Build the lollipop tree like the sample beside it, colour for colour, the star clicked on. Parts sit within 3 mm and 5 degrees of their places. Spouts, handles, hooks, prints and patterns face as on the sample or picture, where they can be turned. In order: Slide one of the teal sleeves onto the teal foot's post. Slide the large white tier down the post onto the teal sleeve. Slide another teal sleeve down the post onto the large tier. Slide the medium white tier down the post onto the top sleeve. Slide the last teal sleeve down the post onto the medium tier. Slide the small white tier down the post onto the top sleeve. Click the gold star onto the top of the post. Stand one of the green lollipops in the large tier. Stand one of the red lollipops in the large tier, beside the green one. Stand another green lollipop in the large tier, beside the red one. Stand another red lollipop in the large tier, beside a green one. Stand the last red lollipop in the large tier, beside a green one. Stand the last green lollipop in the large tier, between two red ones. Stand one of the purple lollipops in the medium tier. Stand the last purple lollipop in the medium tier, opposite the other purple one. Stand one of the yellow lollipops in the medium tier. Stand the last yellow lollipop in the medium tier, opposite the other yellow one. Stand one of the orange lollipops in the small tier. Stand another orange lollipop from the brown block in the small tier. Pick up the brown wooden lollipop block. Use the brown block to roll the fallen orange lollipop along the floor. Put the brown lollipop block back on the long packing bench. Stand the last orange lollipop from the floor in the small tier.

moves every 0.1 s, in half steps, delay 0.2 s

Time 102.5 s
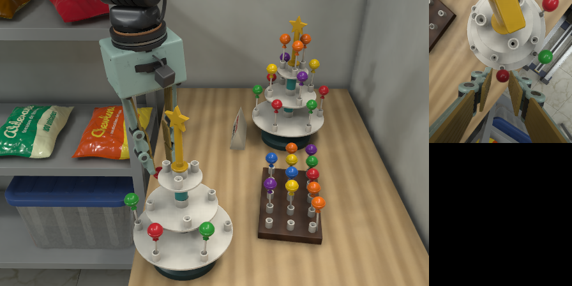C536 R478628420506600501412506453032e443451353

R604504521500494500500
R606508520499494498500
R606508520501494498500
R605512523501494498500
R606510520501494498500
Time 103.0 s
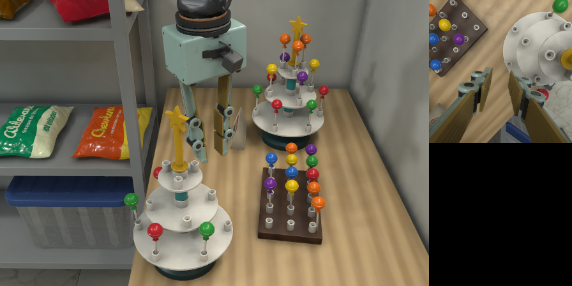C536 R505627425504600499415503448032e459462353

R604512521501494496500
R606514520501494496500
R604518521501494496500
R602526520503494497500
R593532518503494497500
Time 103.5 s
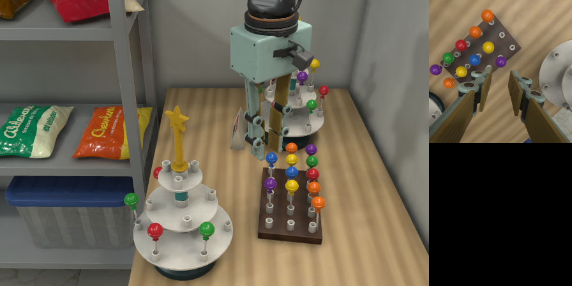C536 R533630430504600498418502443032e475478355

R577540514503494495500
R554546513501496496500
R530538508
R513528502503498495500
R502512499
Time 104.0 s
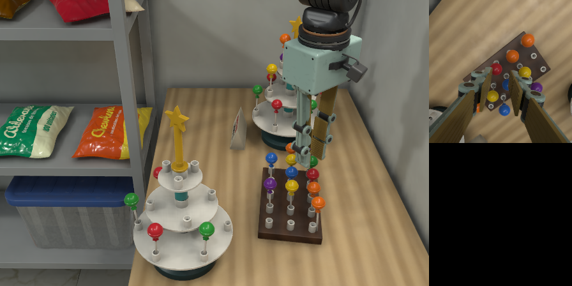C536 R553639434503600498420502440032e485496357

hold
R499500502
hold
hold
R500500500
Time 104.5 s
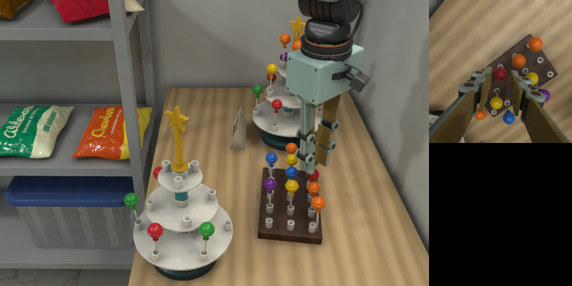C536 R554642434505600500421504439032e485496357

R500504500
R500512500
R502522499
R502528499
R500526500
R500520500
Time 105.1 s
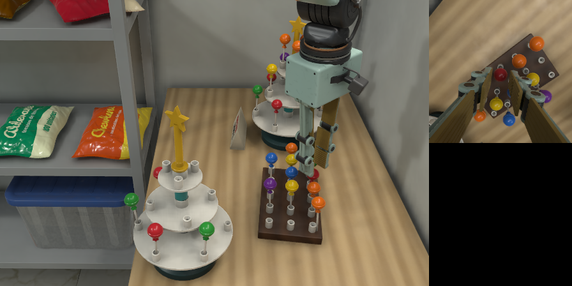C536 R554644434505600499421504439032e486497358

R500510500
hold
hold
R500500500500500500492
R500502500
hold
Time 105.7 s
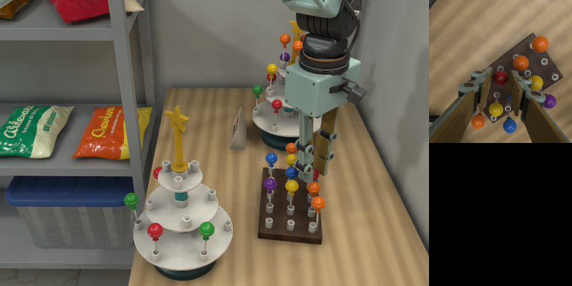C536 R554648434505600500421504439032e486500358

hold
hold
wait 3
R498464501
R496426499500496500500
R488404493498486501500
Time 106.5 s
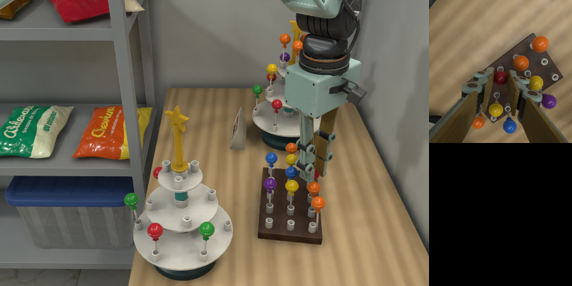C536 R554648434505600499421504439025e486498358

R476414484497474503500
R460430470495466506500
R445438456495466506500
R434454447495466506500
R426466441496466507500
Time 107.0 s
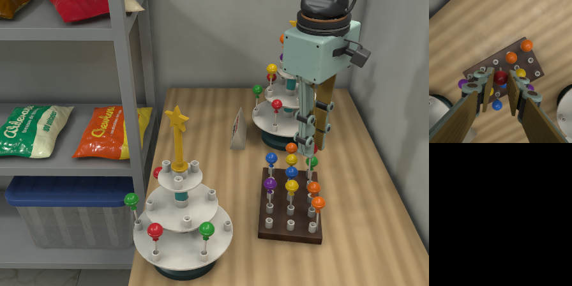C536 R547627430504600500435503424025e479478351

R420474436494468508500
R420482436494468508500
R419492439494468508500
R421502438494466508500
R425516445493466506500
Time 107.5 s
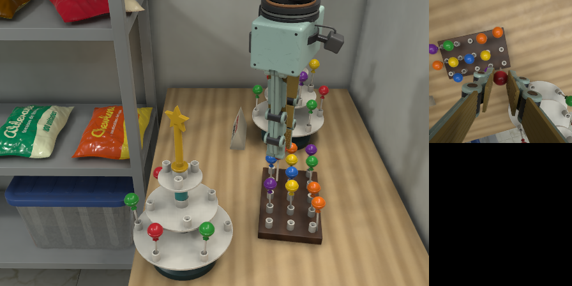C536 R527619414501600499461500408025e469458343

R435530457493468506500
R450540471494472508500
R468544483494478508500
R480536489495486506500
R488526495497492503500
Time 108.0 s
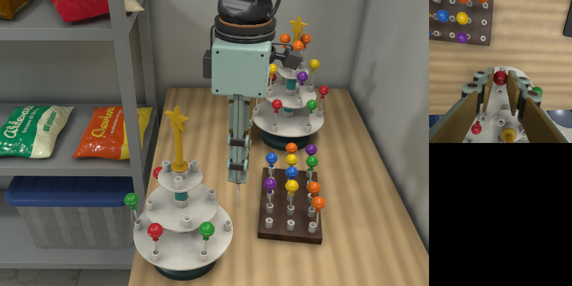C536 R511625403499600496489496401025e465454343

R496512499
R500504500500498500500
R500500500
hold
hold
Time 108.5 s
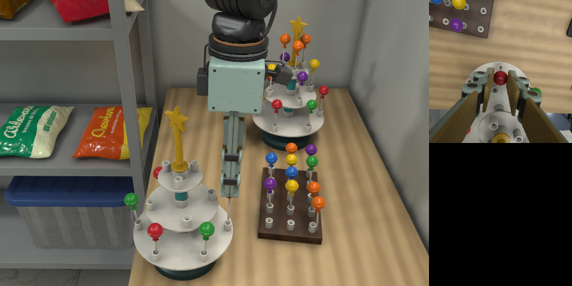C536 R509630402498600494495494400025e465456344

hold
R500502500501500502500
R500508500
R502512499501500502500
R500512500
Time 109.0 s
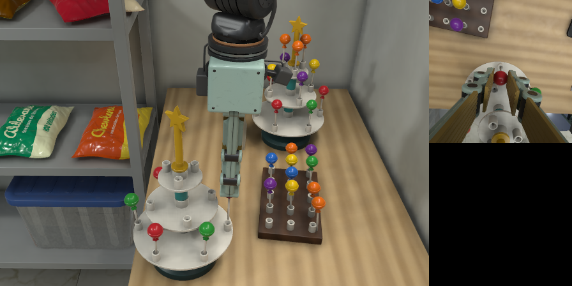C536 R509630402497600494495494400025e466457345

R500512500
R499512498
R499514498
R500512500
R500512500
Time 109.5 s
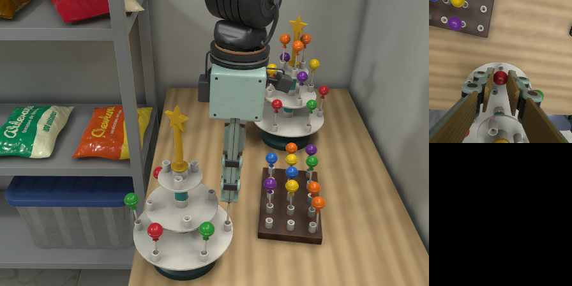C536 R509633402496600494495494400025e467459346

R500510500500500500507
R500506500
R500502500
hold
hold
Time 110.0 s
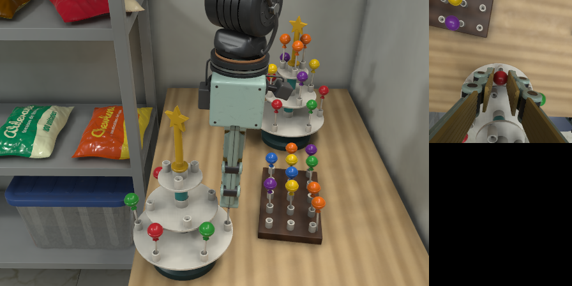C536 R509636402496600494495494400027e467460346

hold
R501480502
R504462505500502500500
R520454519501514498500
R540466536501526498500
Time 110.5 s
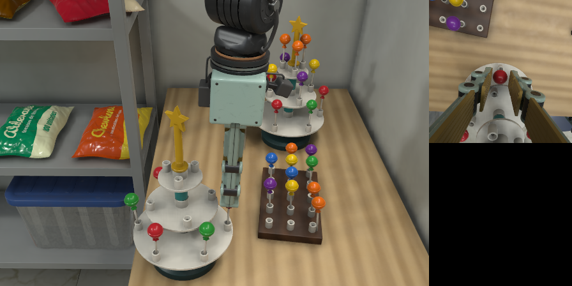C536 R509632402496600495494494400032e466458345

R557482552501532498500
R569494563501534496500
R577506569503534495500
R580510572505534494500
R580512570504532493500
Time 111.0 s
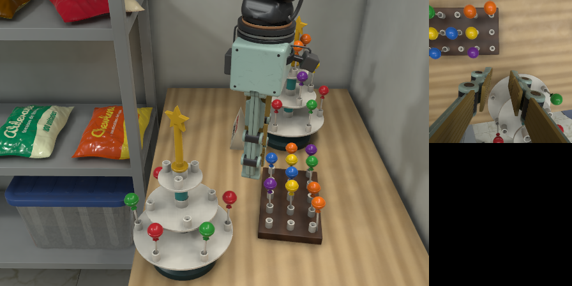C536 R524627416498600496467495406032e471466348

R578514571504532493500
R578520571504534493500
R577524569506534492500
R571532564506534492500
R563536556506532492500
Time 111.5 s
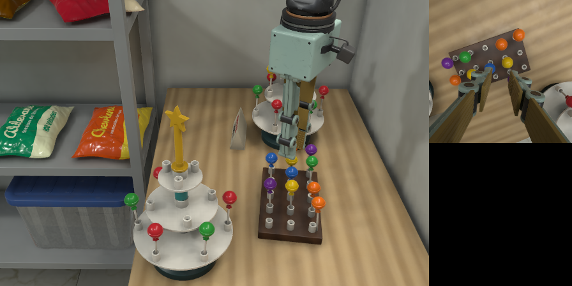C536 R545631434500600497439498421032e481488356

R549542544506528492500
R532542530506524492500
R517534516506516492500
R509526508505510494500
R503512503
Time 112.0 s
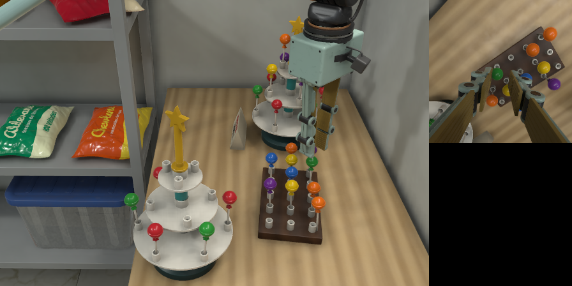C536 R555640444504600498422502437032e485506362

hold
hold
hold
R502510499
R502518499499500498500
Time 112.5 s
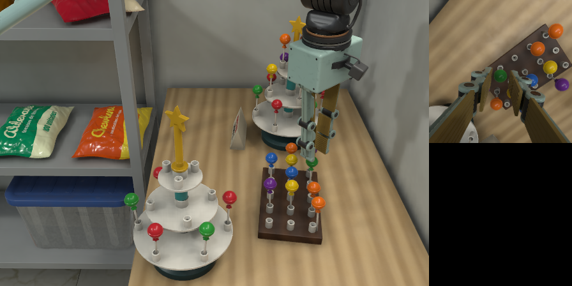C536 R556642445505600500421504439032e485506362

R502528499
R500528500
R500524500
R500514500
R500506500
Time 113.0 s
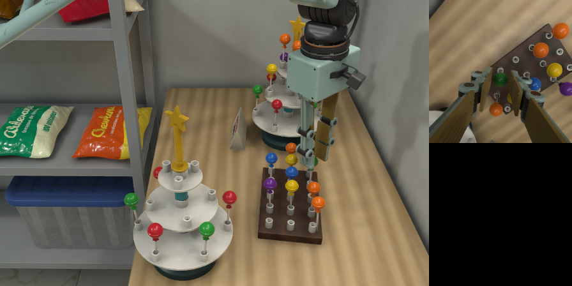C536 R556648444506600499421504439032e486510363

hold
R500500500500500500492
R500500500
hold
hold
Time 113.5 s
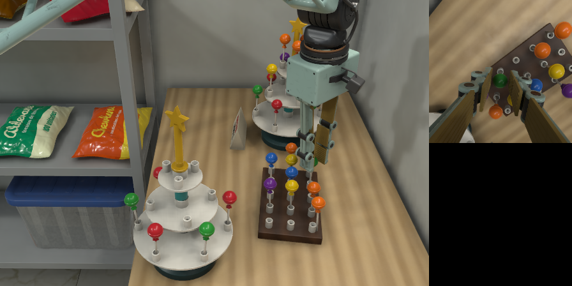C536 R556649444506600499421504439025e486510363

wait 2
R498464501
R496428499
R481402493500510500500
R465410488498520501500
R439424479498524501500
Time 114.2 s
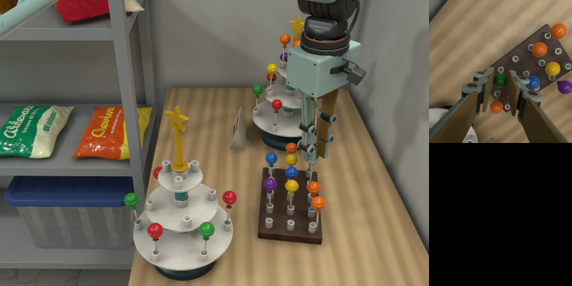C536 R555638444506600500421505439025e484500361

R420438472499524502500
R408456465497524503500
R406468464495524504500
R399478462495522504500
R398482460497522503500
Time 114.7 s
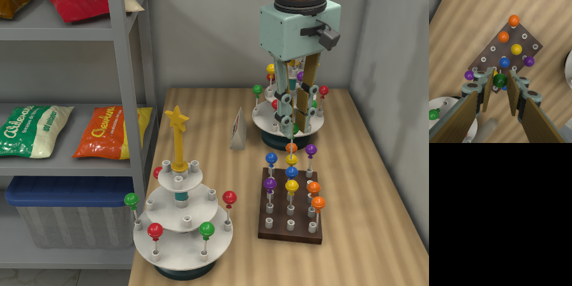C536 R539623438506600499410505456025e474479356

R400490459497522503500
R400498459495522504500
R402512458495524504500
R409526461495526506500
R431540464497522505500
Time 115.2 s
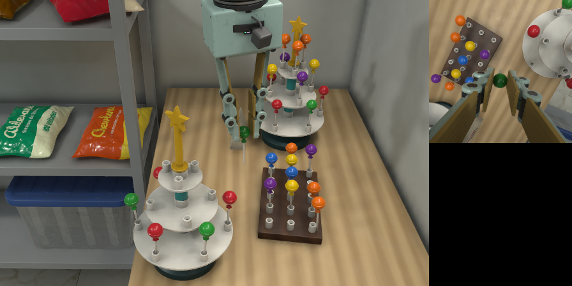C536 R510619426506600497403505478025e456458352

R455546474497518503500
R476540484497512503500
R489528493497506503500
R499514496
hold
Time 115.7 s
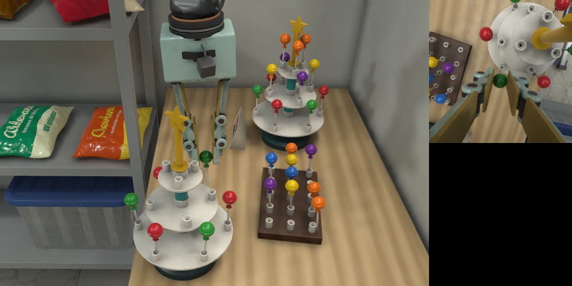C536 R497629419505600495400504494025e453458354

R499500498
hold
hold
hold
R500504500
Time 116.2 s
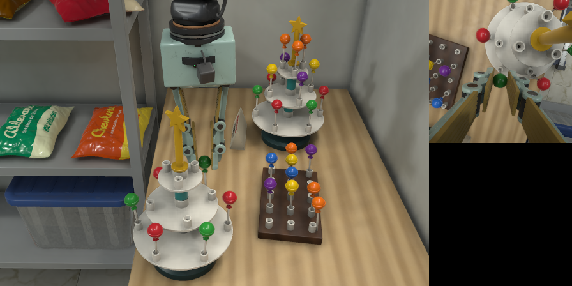C536 R496630419504600494400503494025e454459354

R500508500
R500512500502500499500
R500512500
R500512500
R500512500
R500512500
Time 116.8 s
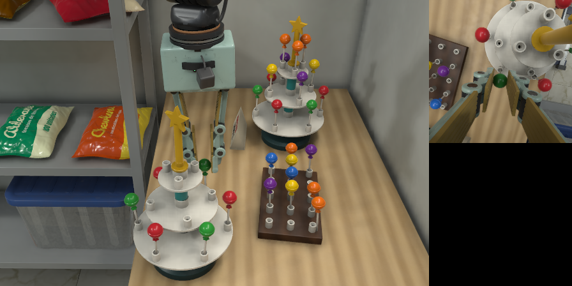C536 R496632419504600495400504494025e454460355

R500512500
R500512500
R499510498500500500507
R500506500
hold
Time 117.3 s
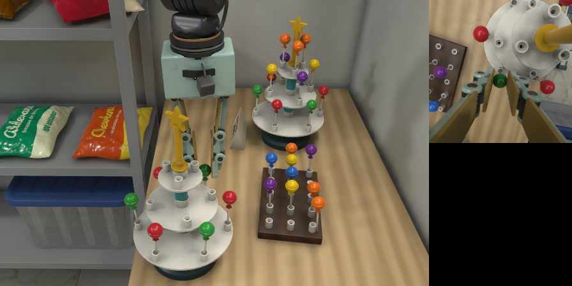C536 R496635419504600495400503494025e455462356

hold
hold
hold
R500480500
R498464501500498500500
R492460502498486501500
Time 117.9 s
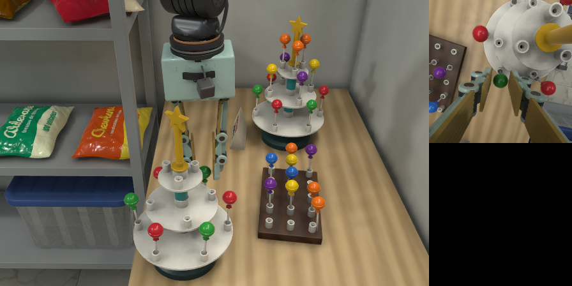C536 R497635419504600495400503494032e455461356

R485474505496474499500
R476484505495468497500
R470488505495464497500
R466490504494462500500
R464492505494464500500
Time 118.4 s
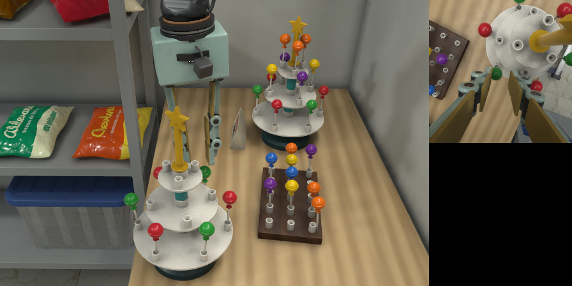C536 R492628420506600494404504472032e449457355

R463492503495464497500
R462492499495464497500
R465494494494464500500
R466496489494464500500
R469494486496464499500
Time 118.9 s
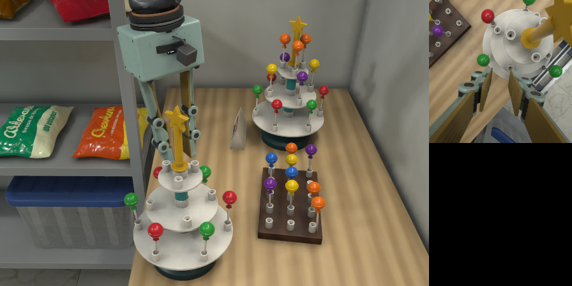C536 R482626420510599492420503441032e441453356

R468492483496464499500
R469492480494464500500
R469494480494464500500
R472494477494464500500
R472492475496464499500
